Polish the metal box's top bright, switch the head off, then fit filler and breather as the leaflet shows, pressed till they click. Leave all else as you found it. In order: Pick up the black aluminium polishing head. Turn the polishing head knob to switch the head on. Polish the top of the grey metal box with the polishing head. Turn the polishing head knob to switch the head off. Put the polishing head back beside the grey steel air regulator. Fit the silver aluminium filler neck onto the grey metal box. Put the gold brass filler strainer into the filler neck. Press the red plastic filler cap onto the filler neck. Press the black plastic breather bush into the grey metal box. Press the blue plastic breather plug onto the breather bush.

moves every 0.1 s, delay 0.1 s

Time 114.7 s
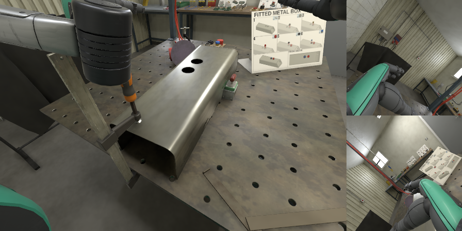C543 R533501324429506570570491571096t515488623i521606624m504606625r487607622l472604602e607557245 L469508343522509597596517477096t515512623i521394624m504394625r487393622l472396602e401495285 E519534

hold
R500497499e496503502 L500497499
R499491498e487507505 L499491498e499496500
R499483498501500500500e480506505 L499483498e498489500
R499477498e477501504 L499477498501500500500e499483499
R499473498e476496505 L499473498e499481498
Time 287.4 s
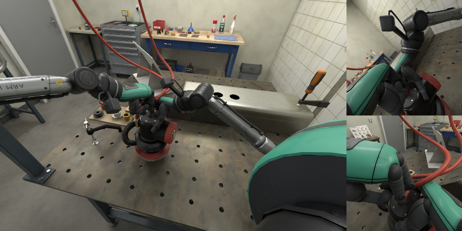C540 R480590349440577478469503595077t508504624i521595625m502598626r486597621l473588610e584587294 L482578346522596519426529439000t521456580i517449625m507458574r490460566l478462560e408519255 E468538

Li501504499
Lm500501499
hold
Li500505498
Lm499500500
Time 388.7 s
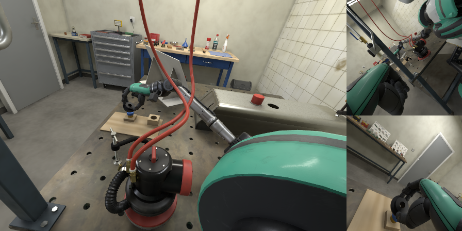C534 R465584392458589516417454532033t514522624i524569625m506570625r490543556l478542551e562577324 L394557212523591535449542425000t521456580i517453624m506456574r490460566l478462560e427522122 E450528

R552492502501504504500
R552492501501505503500
R552492500500507502500
R552492500500508501500t504522494i498487497m500493498
R552491499499508500500
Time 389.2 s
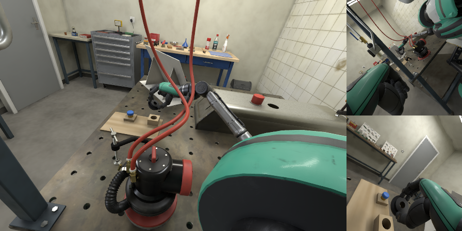C534 R493580393453585524424447538033t514522624i524570625m506570625r490543556l478542551e578580311 L394557212523591535449542425000t521456580i517453624m506456574r490460566l478462560e427522122 E450528

R552490498499509499500
R551489497499510498500
R550488496498510498500
R550486495497511497500
R550485494496512496500
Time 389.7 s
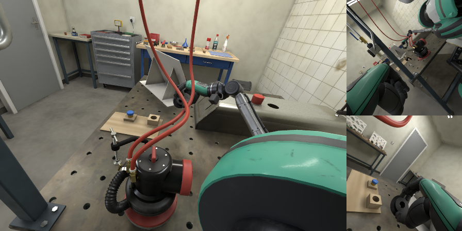C534 R520573391459586531431449551033t515522624i524570626m506570625r490543556l478542551e584584299 L394557212523591535449542425000t521456580i517453624m506456574r490460566l478462560e427522122 E450528

R549484494495513496500
R548483494495514495500
R549484494494515495500
R549485495493515495500
R550486496493515495500
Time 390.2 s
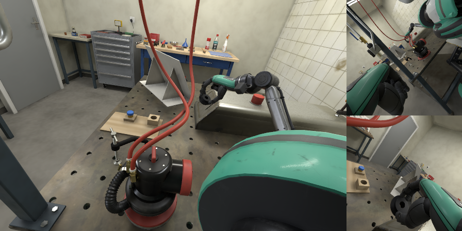C534 R546565388473591532442458570033t515522624i524570626m506570625r490543556l478542551e589583294 L394557212523591535449542425000t521456580i517453624m506456574r490460566l478462560e427522122 E450528

R551488497493515495500
R552490498492515495500
R552492500492515496500
R552494501492515496500e509485502
R552496502492514497500e509484502
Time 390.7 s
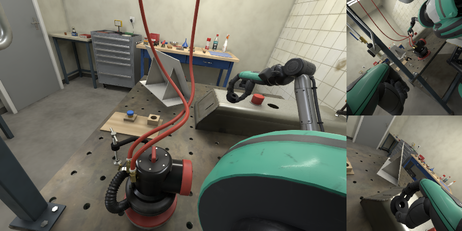C534 R570559387487595527458470586033t515522624i524570626m506570625r490543556l478542551e594577294 L394557212523591535449542425000t521456580i517453624m506456574r490460566l478462560e427522122 E450528

R553497503492514497500
R553498504493514497500
R553499504493514498500
R553500504492513498500
R553501504492513498500
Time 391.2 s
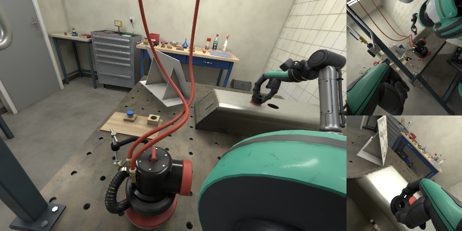C534 R601557388496599515482485597033t515522624i524570626m506570625r490543556l478542551e597569296 L394557212523591535449542425000t521456580i517453624m506456574r490460566l478462560e427522122 E450528

R553503504493513499500
R553504504493512499500
R552505505493512499500
R548506504494510499500
R540507503496508499500
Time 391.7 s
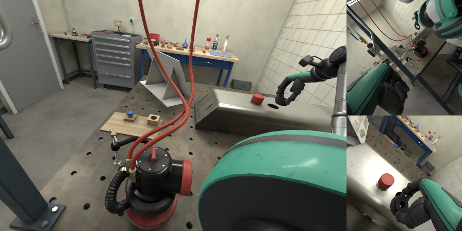C534 R628559390499600503502497600033t515522624i524570626m506570625r490543556l478542551e598558302 L394557212523591535449542425000t521456580i517453624m506456574r490460566l478462560e427522122 E450528

R524505502498505499500
hold
hold
Rt502522494i498486496m500494498
hold
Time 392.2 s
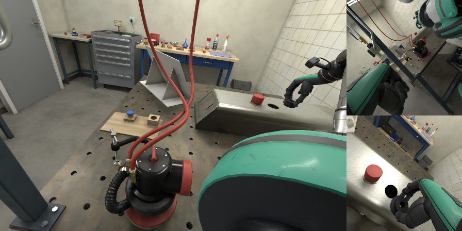C534 R636560390500600500507500600033t515522624i524570626m506570625r490543556l478542551e598553306 L394557212523591535449542425000t521456580i517453624m506456574r490460566l478462560e427522122 E450528

hold
R501500499
hold
R500500499
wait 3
R491504515
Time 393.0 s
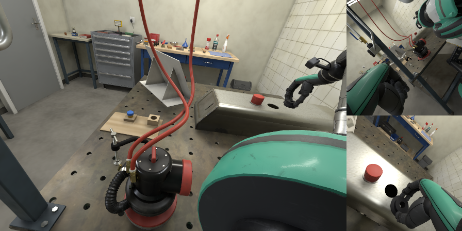C534 R637560390500600500507500600033t515522624i524570625m506570625r490543556l478542551e598553305 L394557212523591535449542425000t521456580i517453624m506456574r490460566l478462560e427522122 E450528

R482507529501500500500
R481508530
R486508523501500501500
R493509512
R498510504e502503496
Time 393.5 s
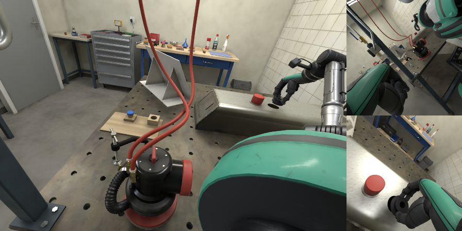C534 R630564401499600501507500600033t515522624i524570625m506570625r490543556l478542551e595551310 L394557212523591535449542425000t521456580i517453624m506456574r490460566l478462560e427522122 E450528

R500508500
R500503500
hold
hold
hold
hold
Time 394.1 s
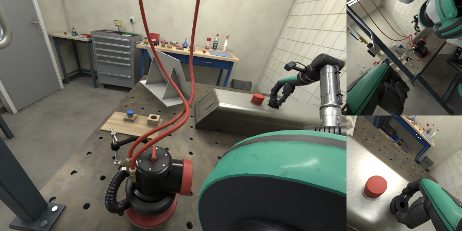C534 R629567402499600501507499600033t515522624i524570625m506570625r490543556l478542551e596551309 L394557212523591535449542425000t521456580i517453624m506456574r490460566l478462560e427522122 E450528

R500501500
R500504500
R500506500
R500507500
R500506500
R500507500
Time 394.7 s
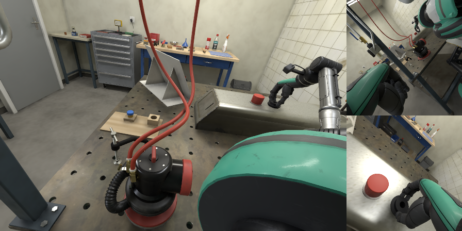C534 R629569402499600502507499600033t515522624i524570625m506571625r490543556l478542551e596552309 L394557212523591535449542425000t521456580i517453624m506456574r490460566l478462560e427522122 E450528

R500507499
R501508499
R501510499
R502513499499501500500
R502516500
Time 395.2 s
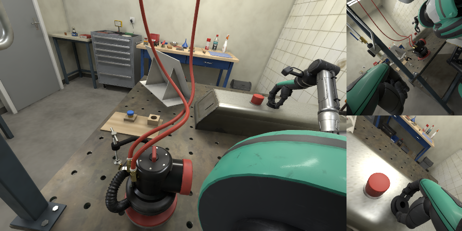C533 R629571403499600503507497600033t514523624i524570625m506571625r490543556l478542551e596554309 L394557212523591535449542425000t521456580i517453624m506456574r490460566l478462560e427522123 E450528

R502517500t503521494i499487497m500491497
R503518500
R503518500
R503519499
hold
hold
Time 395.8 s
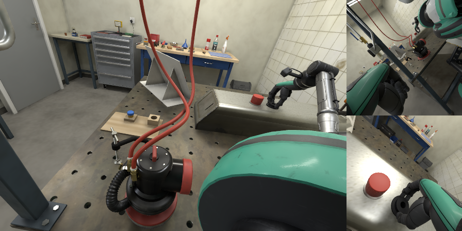C533 R629571404499600504508496600033t513522624i524570625m506571625r490543556l478542551e596555309 L394558213523591535450542425000t521456580i517453624m506456574r490460566l478462560e427522123 E450528

Rt504525493i499486497m500490497
R502520500t505528491i498484496m500488496
R502521500t505529491
R503522500m500487496
hold
hold
hold
R503523500
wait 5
R503522500
hold
R503523500
hold
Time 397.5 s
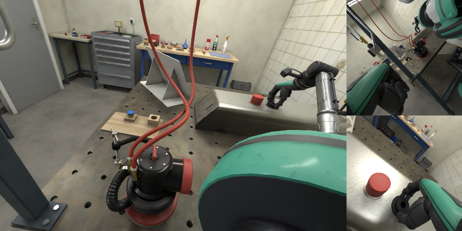C533 R629571404499600504508496600033t512523624i523570625m506571625r490543556l478542551e596555309 L394558213523591535450542425000t521456580i517453624m506456574r490460566l478462560e427522123 E450528

hold
R502504503
R503503501
R502501500
R501499497
R501498498t504531490m499489496
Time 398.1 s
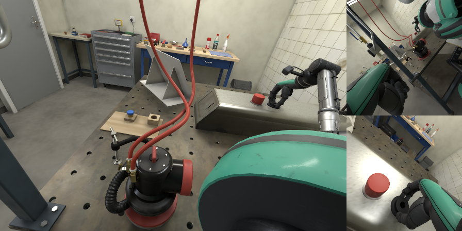C534 R629571402499600502508498600033t514522624i524569625m506570625r490543556l478542551e596554308 L394557212523591535449542425000t521456580i517453624m506456574r490460566l478462560e427522122 E450528

hold
hold
Rt503528491m500487495
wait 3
R500496499t502525492m500488496
R500491499
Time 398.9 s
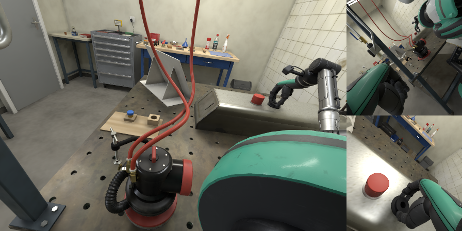C534 R629570402499600502508498600031t514524624i524570625m506571625r490543556l478542551e596553308 L394557212523591535449542425000t521456580i517453624m506456574r490460566l478462560e427522122 E450528

R500487499t502523493i498486496m500489496
R500486500t501516496i499490498m500492498
R500491500t501515497m500493498
hold
R500499500i499491498
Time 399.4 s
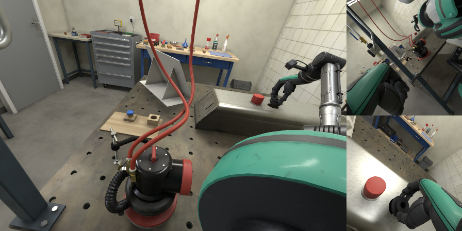C534 R630565402499600502508499600032t513523624i524569625m506571625r490543556l478542551e595551310 L394557212523591535449542425000t521456580i517453624m506456574r490460566l478462560e427522122 E450528

hold
hold
hold
R499499501
Rt503516496m500494498
hold
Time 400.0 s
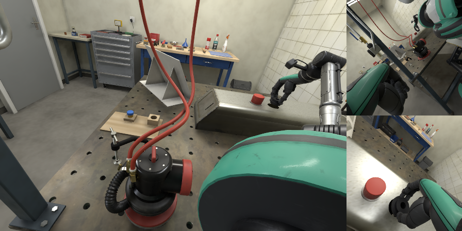C534 R629565402499600502508499600032t512523624i524568625m506571625r490543556l478542551e595551310 L394557212523591535449542425000t521456580i517453624m506456574r490460566l478462560e427522122 E450528

hold
R500506500
R500512501
R500514501
R500511501
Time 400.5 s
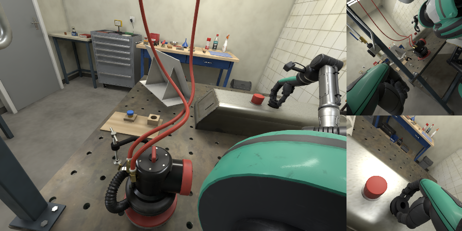C534 R629568403499600501508499600032t512523624i524569625m506571625r490543556l478542551e595552310 L394557212523591535449542425000t521456580i517453624m506456574r490460566l478462560e427522122 E450528

hold
R500501500
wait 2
R501501500
R501504500t504516496
R501507500t504517496i498491498m500493498
R502510500t504519495i498490497
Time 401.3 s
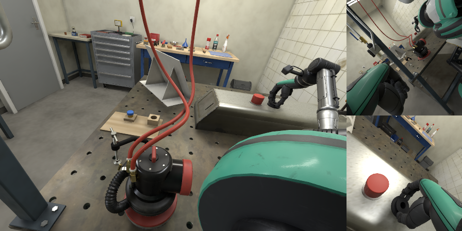C534 R629570403499600502508498600032t513523624i524569625m506571625r490543556l478542551e595553309 L394557212523591535449542425000t521456580i517453624m506456574r490460566l478462560e427522122 E450528

R503512500t504521495i498488497m500491497
R504515500t505522494
R504517500
R505519501t504522494
R505520501
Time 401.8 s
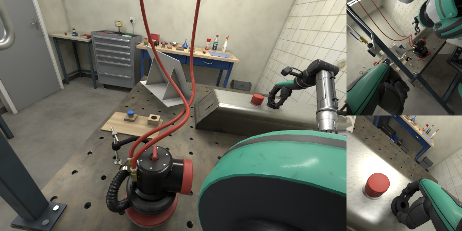C533 R630571404499600503507497600032t512523624i524569625m506571625r490543556l478542551e596554310 L394558213523591535450542425000t521456580i517453624m506456574r490460566l478462560e428522123 E450528

R505521501
R506522501
hold
R506523501
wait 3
R502504502t502511498i499494499m500495499
R502503500t500501500i500500501m500499500
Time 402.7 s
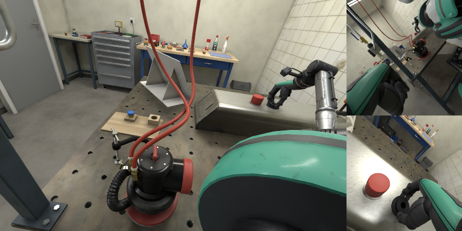C533 R630571405500600503507497600032t512523623i524569625m506571625r490543556l478542551e596553311 L394558213524591535450543425000t521456580i517453624m506456574r490460566l478462560e428522124 E450528

R501501500t500498500i500501500m500501500
R501498498t500500499i500503500m500503500
R500489499t500499500i500504500m500503500
R497479499501499499500t500498500i500503500m500503500
R485472495503495499500t501493501i500509500m500507500r500498504l500500502
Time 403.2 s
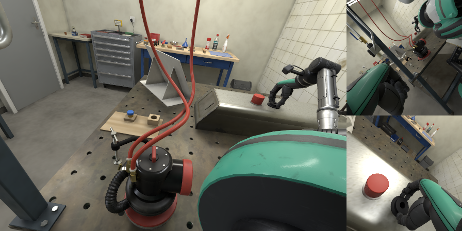C534 R629570403499600501508499600037t512521623i524571626m506573625r490543556l478542551e595553309 L394557212523591535449542425000t521456580i517453624m506456574r490460566l478462560e427522122 E450528

R472470490505491500500t502494501m500505500l500499503
R460477485507487500500r500498507l501498506
R452487483509484501500t502498500m500501500l500499503e506526479
R448495483509483502500r500500504
R447500484509483503500r500500502l500500502
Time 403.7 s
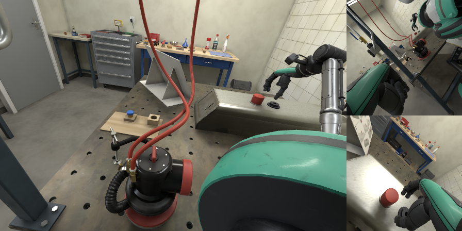C534 R614557398499599513490487599051t514514624i524580626m506580625r490541563l479540556e597560304 L394557212523591535449542425000t521456580i517453624m506456574r490460566l478462560e427522122 E450528

R447503486508483503500r500500502
R447506487508483504500
R447508488508482505500l500500502
R447511490508482505500
R447514494507483505500
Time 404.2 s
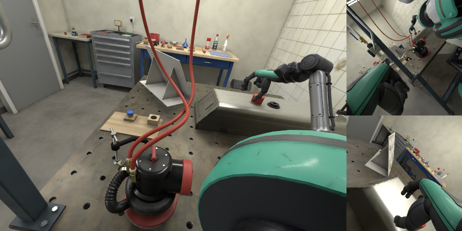C534 R585558391489596527462471588052t515513624i524580626m506580625r490541565l478540558e595574296 L394557212523591535449542425000t521456580i517453624m506456574r490460566l478462560e427522122 E450528

R447516497506484505500l501499501
R448518500506484505500e491515495
R449520502505484505500
R450522506504486505500
R450523509503487504500
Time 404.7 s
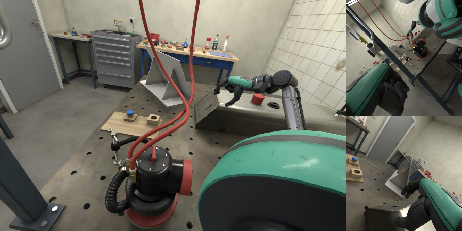C534 R557566390473591532442458570052t515513624i524580626m506580625r490540566l479539560e590582294 L394557212523591535449542425000t521456580i517453624m506456574r490460566l478462560e427522122 E450528

R451524511503488504500
R451523513502489503500
R451522514502491503500
R450521514501492502500
R450519514501492501500
